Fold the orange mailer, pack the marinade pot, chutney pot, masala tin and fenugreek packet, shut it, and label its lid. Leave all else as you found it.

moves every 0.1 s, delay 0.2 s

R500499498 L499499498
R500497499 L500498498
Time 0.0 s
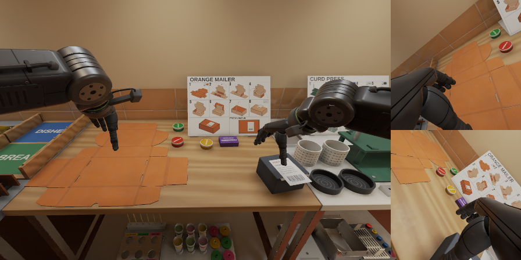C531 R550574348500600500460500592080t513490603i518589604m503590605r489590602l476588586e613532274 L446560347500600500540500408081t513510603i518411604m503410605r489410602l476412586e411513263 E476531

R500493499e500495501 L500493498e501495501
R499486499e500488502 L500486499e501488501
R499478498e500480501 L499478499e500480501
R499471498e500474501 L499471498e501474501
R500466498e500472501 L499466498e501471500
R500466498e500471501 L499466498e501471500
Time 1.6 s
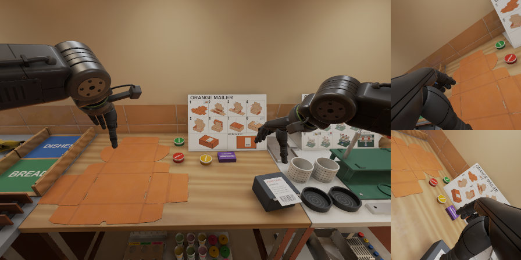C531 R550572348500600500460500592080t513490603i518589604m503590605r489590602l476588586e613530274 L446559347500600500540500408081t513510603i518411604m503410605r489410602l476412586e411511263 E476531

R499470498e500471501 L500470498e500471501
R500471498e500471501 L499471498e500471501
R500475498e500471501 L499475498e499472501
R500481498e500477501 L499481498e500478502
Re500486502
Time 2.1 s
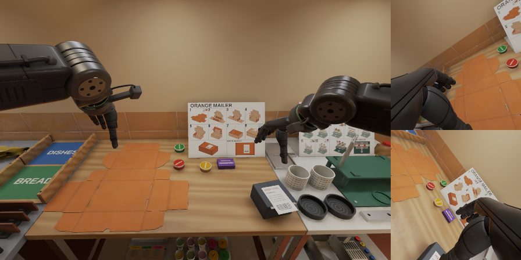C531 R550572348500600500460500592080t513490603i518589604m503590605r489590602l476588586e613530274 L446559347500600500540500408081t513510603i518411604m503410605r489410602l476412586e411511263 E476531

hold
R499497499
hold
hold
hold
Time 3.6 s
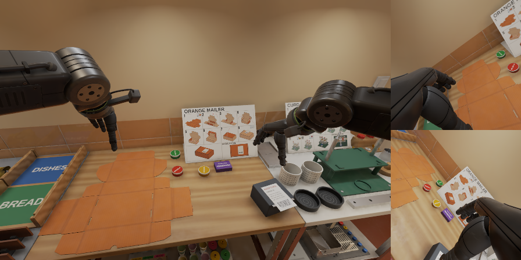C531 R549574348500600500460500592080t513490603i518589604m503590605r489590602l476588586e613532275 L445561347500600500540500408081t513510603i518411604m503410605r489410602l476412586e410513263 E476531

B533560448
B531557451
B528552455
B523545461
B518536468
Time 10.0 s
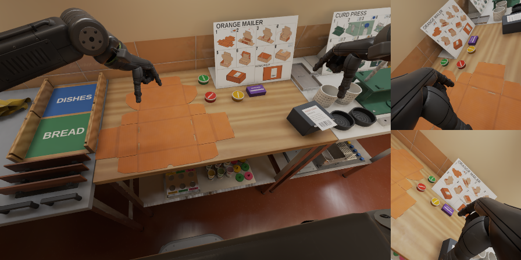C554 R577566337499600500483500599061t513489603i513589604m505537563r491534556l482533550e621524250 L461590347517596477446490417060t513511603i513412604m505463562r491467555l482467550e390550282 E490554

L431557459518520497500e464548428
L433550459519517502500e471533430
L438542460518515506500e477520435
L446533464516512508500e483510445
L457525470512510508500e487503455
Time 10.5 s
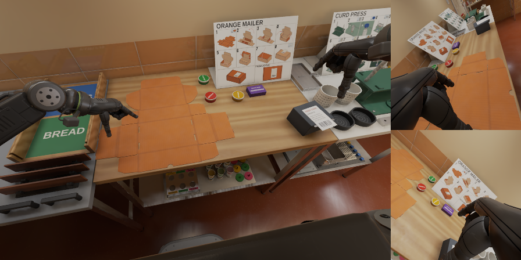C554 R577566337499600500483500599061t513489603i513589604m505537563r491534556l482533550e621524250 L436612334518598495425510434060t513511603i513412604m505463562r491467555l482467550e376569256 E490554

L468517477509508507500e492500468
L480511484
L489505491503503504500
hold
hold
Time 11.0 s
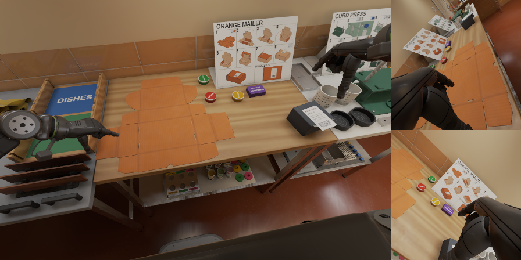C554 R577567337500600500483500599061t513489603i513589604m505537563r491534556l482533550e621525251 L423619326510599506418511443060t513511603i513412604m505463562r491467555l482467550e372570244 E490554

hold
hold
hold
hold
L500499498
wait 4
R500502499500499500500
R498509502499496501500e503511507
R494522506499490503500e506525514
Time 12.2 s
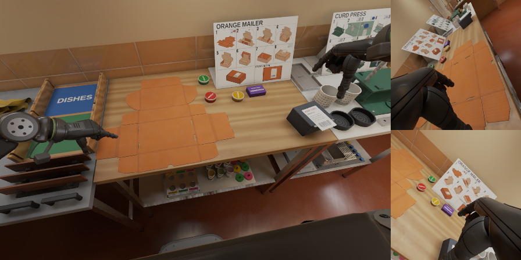C554 R577567337500600500483500599061t513489603i513589604m505537563r491534556l482533550e621525251 L423619325508599506418510444060t513511603i513412604m505463562r491467555l482467550e372569243 E490554

R486539512498481505500e509544525
R474556516498473506500e507558537
R457571519499464506500e502569549
R438580518500457506500e494577558
R420583514503452505500e481578565
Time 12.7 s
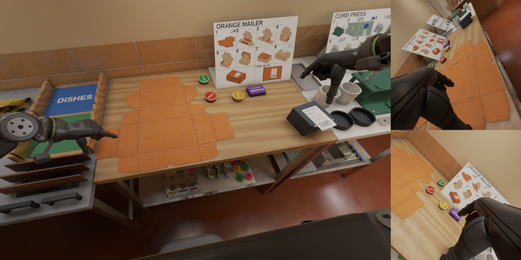C554 R572579341495600497464501593061t513489603i513589604m505537563r491534556l482533550e624540260 L423619325508599506418510444060t513511603i513412604m505463562r491467555l482467550e372569243 E490554

R406580508506449505500e471573566
R399571500509449504500e463562564
R403559494510453503500e459551558
R416545490510460502500e461540547
R438531489509471501500e468528534
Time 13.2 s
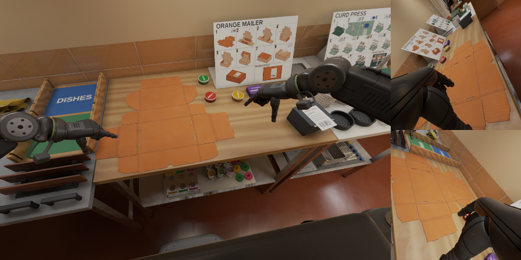C554 R541609346491600496416494554061t513489603i513589604m505537563r491534556l482533550e614566283 L423619325508599506418510444060t513511603i513412604m505463562r491467555l482467550e372569242 E490554

R461517491506482501500e480516520
R481508494e489508510
Re495502505
hold
hold
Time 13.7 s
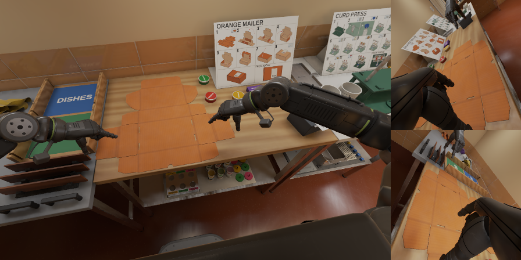C554 R521619343490599502403490524061t513489603i513589604m505537563r491534556l482533550e607573292 L423619325508599506418510444060t513511603i513412604m505463562r491467555l482467550e372569242 E490554

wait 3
R501499499
R501499498
hold
R501499498
hold
hold
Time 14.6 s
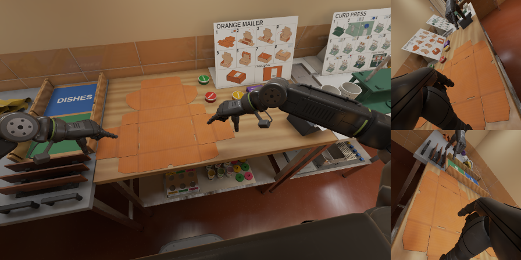C554 R521619343490599502403489524061t513489603i513589604m505537563r491534556l482533550e607573292 L423619325508599506418510444060t513511603i513412604m505463562r491467555l482467550e372569243 E490554

R499508499500498500500t500503501i500492501 L502508499500502500500t500497501i500503501
R498517499500496500500t500508501i500487495 L503517499500504500500t500492501i500508499
R497525499500494500500t500510497i500485489 L504526500500506500500t500490497i500512493
R496529499500493500500t500511492i500490488 L504529500500507500500t500489492i500512488
R496530498500493500500t500511487i500497494 L505531500500507500500t500489487
R496531498501493500500t500509494i500498499 L505530500500507500500t500495493i500503494
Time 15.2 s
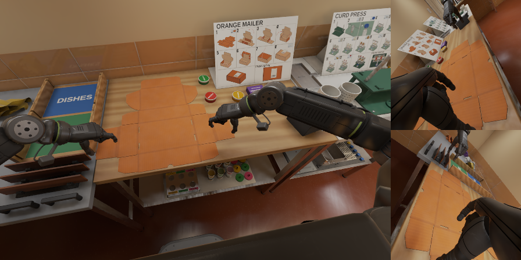C554 R520625343489599501402489519040t513501601i513571595m505537563r491534556l482533550e605576293 L424625325509599505415510448041t513499601i513427598m505463562r491467555l482467550e373572244 E490554

R496531498501493500500t500510500i501490496m500500498r500500498l501500498 L505530500500507500500t499496494i500501497
R496530498501493500500t500501497i500500498m501500500r501500500l501500500 L504530500500507500500t500496500i501505499l500500499
R496530498500493500500t500504497i500497498m500500499r500500499 L504530500500507500500t500500499i500500499l500500499
R497530498500493500500t499497496i499505501m500500501r500500501l500500501 L505530500500507500500t500500499l500501500
R496530499500493500500 L505530500500507500500l500500501
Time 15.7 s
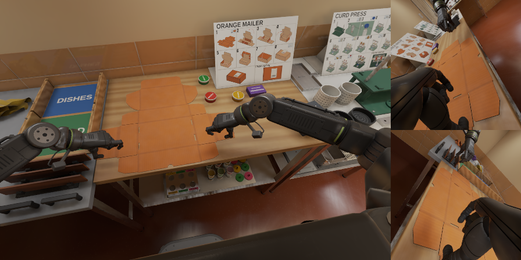C554 R519637343489599501401489509027t513511593i513566591m506537562r492534555l482533550e601582294 L425637325510599504411510456031t513491593i513432592m505463562r491467555l482467550e376579247 E490554

R497530499500494500500t500497499 L505530500501507500500
R497530499501494500500 L504530499501506500500
R497530498501495500500 L503530499501505501500
R498530498 L503529499
R499527498 L502527499e509511508
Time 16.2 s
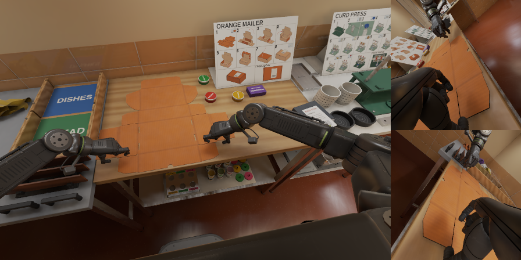C554 R518649342489599500401489501031t513509591i513569592m505537562r492534556l482533550e596588294 L427649326510599504407511464032t513491591i513430591m505463562r491467555l482467551e380585250 E490554

R500520499 L501520499
L500511499500500500500
R500504499500500499500
R500504499
R500504500
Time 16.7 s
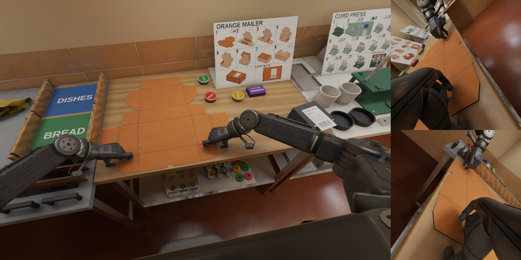C554 R517655343489599500401489499031t512510591i513569592m505537562r492534556l482533550e593591295 L427655326509599504407510465032t512491591i513430591m505463562r491467555l482467551e382588253 E490554

hold
R499504500 L502504500
R493502498 L507503500
R487501497t500498501e495501505 L512501501t500501500
R483501496 L515501502
R485501496 L514501502t501500500
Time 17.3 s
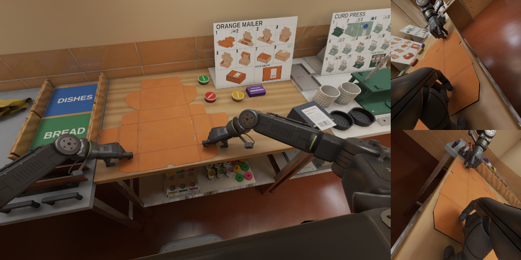C554 R516655343491600500400491499031t513509591i513569592m505537562r492534556l482533550e592591296 L427655327509600504407510465032t512491591i513430591m505463562r491467555l482467551e382588254 E490554

R489501497500500502500t501500500 L510501501
R494501497 L506501500500500498500
R497501498499500503500 L504501499t502500500
R498500498499500504500t501502500 L503500499500500496500
R499499498498500509500t502502500 L502498499501500491500t502498499
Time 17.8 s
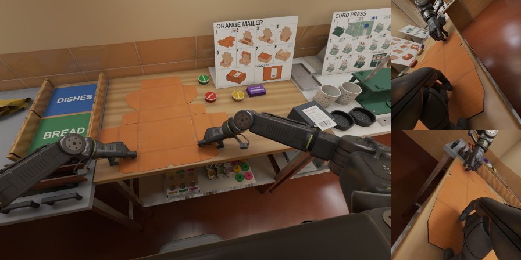C554 R512655342490599500401490499033t512507591i513569592m505537562r492534556l482533550e591591297 L431655327509599504407510465033t512492591i513430591m505463562r491467555l482467551e383588254 E490554

R500496498497500514500t502503500 L502496498503500485500
R500493498496500519500t502503499 L501493498504500480500
R500490498496500522500t501504499 L501490498504500478500t502497499
R500488498497500520500t502504499 L501488499504500480500
R499487498498500516500t501505499 L502487499503500484500t501496499
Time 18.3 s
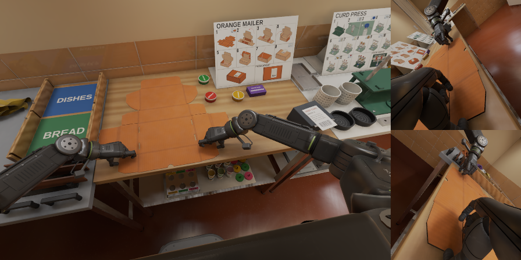C554 R513653341476597497403476500034t512507592i513569592m505537562r492534556l482533550e593593293 L431653326523597506409524466034t513493591i513430591m505463562r491467555l482467551e384591251 E490554

Rt501506498 L503490499
R497494499499500506500 Lt501495499
hold
Rt501506498 Lt501494498
hold
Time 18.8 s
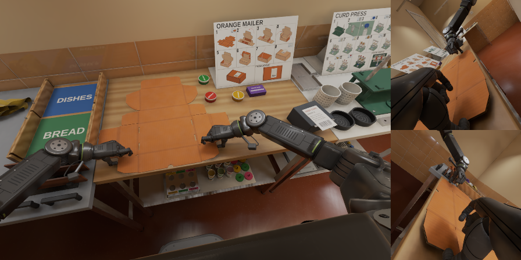C554 R513650342461592495408461500033t513507592i513569592m505537562r492534556l482533550e593596290 L431650326538592509414539467034t513493592i513430591m505463562r491467555l482467551e384593249 E490554

Rt500507497 Lt500494498
Lt500494498
R495499497 L505498500501499498500t500494498
R493493497499500504500 L507493500501499496500
R491486497498500507500 L509486501501500493500
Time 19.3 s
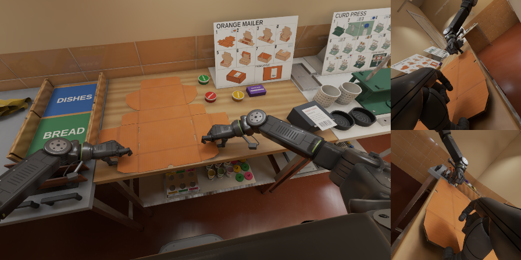C554 R513650342461592495408461500031t513509591i513569592m505537562r492534556l482533550e593596290 L431650326538592509414539467033t513492591i513430591m505463562r491467555l482467551e384593249 E490554

R488481496498500510500 L512481501502500490500t500493497
R485478495498499511500 L515478502502501489500
R481477494499497511500 L520477501503503489500e502502502
R477478492500495511500 L525478502504505490500e503502505
R472481490501493508500t501502499 L530481501504507493500t501497499
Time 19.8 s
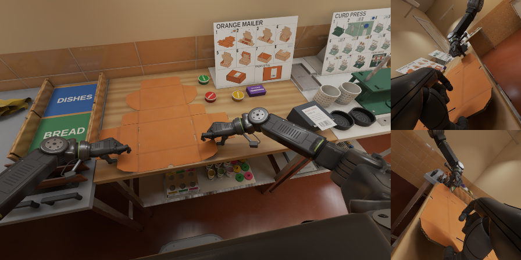C554 R511643342454588494411454501030t512511590i513569592m505537562r492534556l482533550e594596290 L432643327545588511418546468030t513489590i513430591m505463562r491467555l482467551e384592249 E490554

R468484487502492505500t501499500e491501508 L535483501504508496500t501501500
R465486486504493500500t500497501 L537485500503508501500t500504501
R463491482504493496500t500497501 L541491496503507505500t500505501
R461504481504495493500t500497501 L543504496501505507500t500504501
R461517484503497493500t500497500 L542517499500503507500t500503501
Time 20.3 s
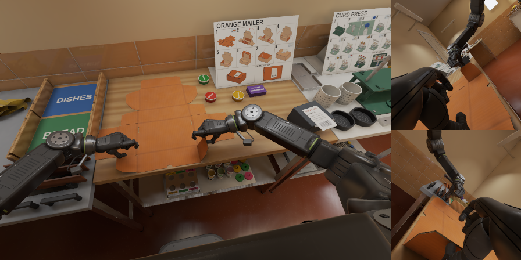C554 R500636337449585491415448492028t513512590i513569592m505537562r492534556l482533550e590596292 L444636327551585510418552477028t513487590i513430591m505463562r491467555l482467551e385592250 E490554

R466530489 L535530501
R473536492t500498500 L528536502500501503500
R482535495 L519534502
R489529495 L512528500
R495519497 L507518499
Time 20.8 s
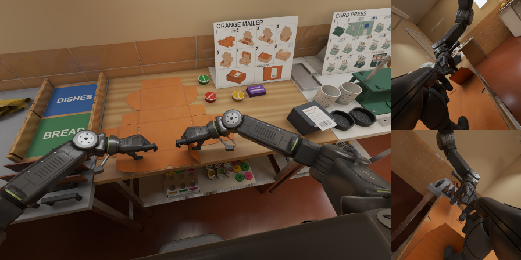C554 R487644333455589492412454488031t513509591i513569592m505537562r492534556l482533550e581601295 L458645327545589508413546480032t513491591i513430591m505463562r491467555l482467551e392598256 E490554

R499507498501500498500t500503500i500498500 L502507499500500502500t500498499i500503500
R505487502502500493500t501509500i501492500e507485511 L495487501499500507500t501492499i501509500e490485506
R512471506502499488500t501510500i501493500e515471519 L486471502498500512500t501489499i501511500e480471508
R523468510503499486500t500504499i500497499m500500499r500500499l500500499 L475468501498501515500t500497500i500501500l500500499
R533475511503498485500t501505498i501495498m500500497r500500498l500500498 L465475498498502515500t500497499i500502499m500500499r500500499
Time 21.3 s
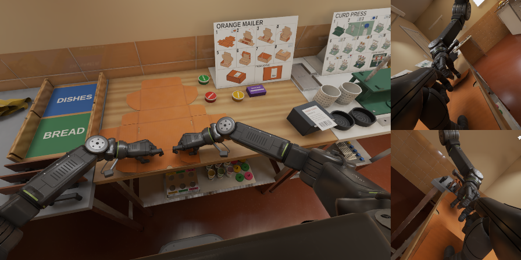C554 R486649332458590493411457487024t513514591i513564592m505537562r492534556l482533550e581599296 L459649328542590508412543481024t513486591i513436591m505463562r491467555l482467551e391597258 E490554

R540484512503498485500t501506498i501493497r500500497l501500498 L459484496498502515500t500501500i500503500m500501500r500499500
R540489511503497486500t501506499m500500497l501500498 L459490496498502514500t500499500l501500500
R531493508502498490500t501506499i501494499m500500497r500500498l501500498 L469494497498502510500t500497500m500500501r500500501
Rt500505499r500500498l500500498 L481496498i500502499m501500500r500501500
R508498502t500505499i500496500m500500497r500500498l500500498 Lt500499500i500501500
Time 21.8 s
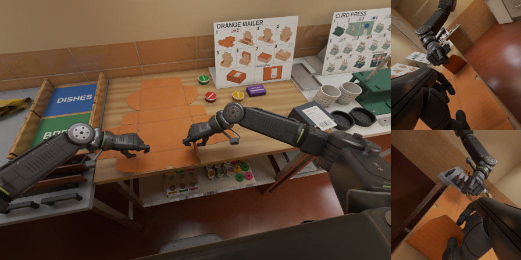C554 R499641337476597496404476483011t514523589i515556589m505537559r492534553l483533548e588589300 L445641327524597505405524481017t513482590i514441591m505464562r492466555l482467550e384587257 E490554

Rt500497502i500501503m500500505r500500504l500500503 Li500501500
Rt500500502i500498503l500500504 L500499499500500501500t501497499i501504499m500500499r500499499l500500499
Rt500501502 Lt501496500i501504500m499500500r500499500l500500501
Ri500495500 Lt501496501i501504501
Rt500504500i500495500 Lt500497501i500504501r500500501l500500501
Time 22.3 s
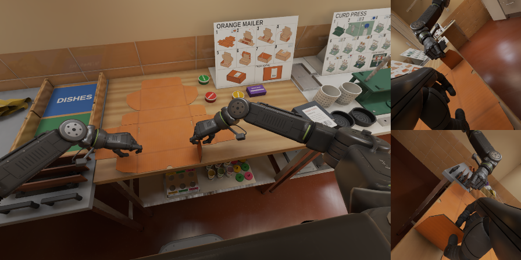C554 R502640338479598496404479482006t514526590i515552592m505536561r492533555l482533549e589588300 L442640327521598504404521482012t514479590i515445591m506464562r492466555l482467549e383586257 E490554

R500500499t500504500i500495500 Lt500497500i500505500
Ri501495500 Lt500497500i500505500
Rt500503500i501495500 Lt500497500i500505500
Rt500504500 Lt500497500i500505500
Rt500501499i500499499 Lt500497500i501505500
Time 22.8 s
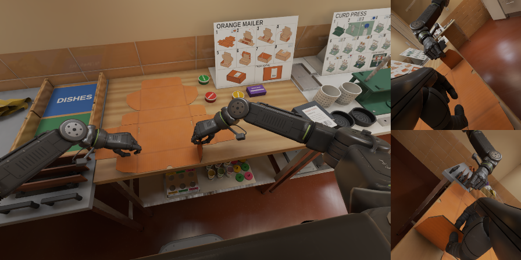C554 R502640338479598496404479482000t515531591i516545592m505537562r492534556l482533550e589588300 L442640327520598504404521482004t514474591i515451592m505464562r492466556l482467551e383586257 E490554

Rt501503497i501496497m500500499r500500499l500500499 Lt500496500i501505500
Rt501506496i501493495m500500497r500500497l500500498 Lt500496500i500503499
Rt501507496i501492495l501500498 Lt500496500i500502499
Rt501508496m500500497r500500497l501500498 Lt500496499
Rm500500497l501500498 Lt500495500
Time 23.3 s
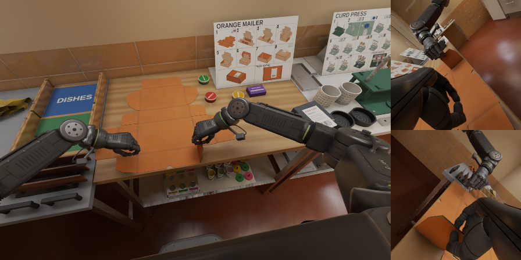C554 R502640338479598496404479482000t515532590i516544591m505537560r492534554l482533549e589588300 L442640327520598504404521482000t514469591i516457592m505464562r492466556l482467551e383586257 E490554

Ri500492495r500500498l500500498 Lt500498499i500503499l500500499
Rm500500497r500500498l500500498 Lt501498498i501504498m500500498r500500498l500500498
Lt501498498
Rm500500498r500500498l500500498 Lm500500497r500500497l501500498
Rt501507497i501494497 L499499499i500502499
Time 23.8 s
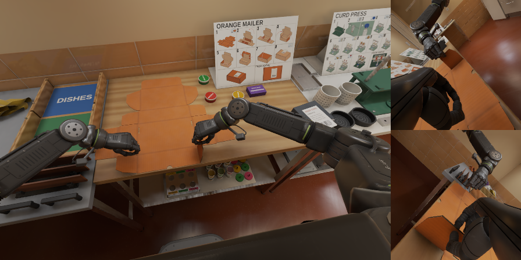C554 R502640338479598496404479483000t515532590i516543592m505537556r492533550l482533546e589588300 L442640327520598504404521482000t515467591i516458592m505464561r492466555l482467549e383586257 E490554

Rt500502499i500498499r500501500l501500500 L495498498500499498500t499504501i499495501m501500500r500500499
Rt500499500i500501500m500500501r500500501l500500501 L490497498500497496500t497515502i497482501m500500502r500500502l500500501
Rt500498500 L485497497500496495500t498522501i497476500m500500502r500500502
Rt500498500i500502500 L483496497500495494500i498481499m500500502
Rt500497500i500503500 L483497497500495494500t500511500i499489499m500500502r500500501l500500501
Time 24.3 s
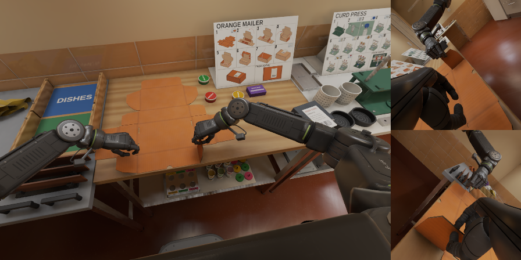C554 R502640338479598496404479482000t514530591i516544592m505537555r492533550l482533545e589588300 L440640327523597504405523480015t513480592i514442593m505464561r492466554l482467549e382586255 E490554

Rt500495500i499507500m500500501r500500501l500500501 L483496497500495494500t500505499r500500501l500500501
Rt499491501i498511500m500500504r500500503l500500502 L483497497500495494500
R501497499t500499500i499503500m500500505l500500503 L483496497500495494500i500499500
R500486500t500496500i499505500m500500505r499500503l500500503 L483496497500494494500
R497475502500500499500t500492500i499508499r499500503 L483496497500495494500
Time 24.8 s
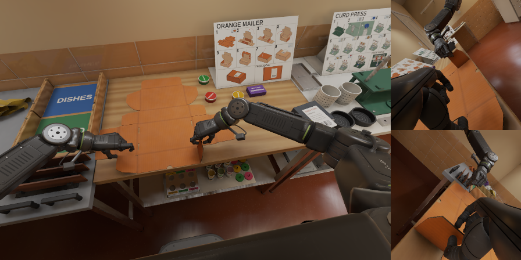C554 R502640338479598496404479482009t514523591i515554592m505537559r492533552l482533547e589588300 L434639326530595506409531474031t513491591i513431592m505464562r492466555l482467550e381585251 E490554

R484474510501500496500t497486500i498514499r500500502 L483497497500495494500
R469480520501500493500t498485505i498516504l500500501e468489527 L484498497500495494500e497498493
R455492530502501491500t499485509i499516509e448493534 L486500497500496494500
R447503536502501489500t501491507e434494535 L488503497500497495500
R447517537503501489500e427498529 L491505498500498496500
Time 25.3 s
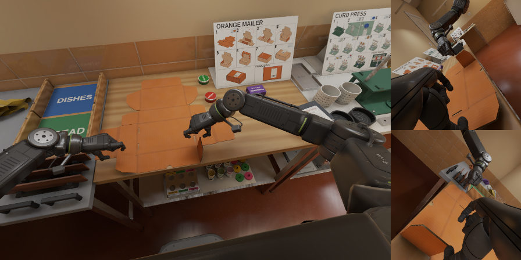C554 R495633343485599497403484482036t512506596i512573597m505537562r492533555l482533550e582585307 L427638325537592508413538468031t513491591i513431592m505464562r492466555l482467550e379585247 E490554

R452530534503501489500t500499501e425501521 L494507498500498496500
R462540528503501491500 L496509498501499497500
R471545522503501493500 L499512498501500497500
R483544513502500495500 L501515498
R492540506 L503516499501501498500
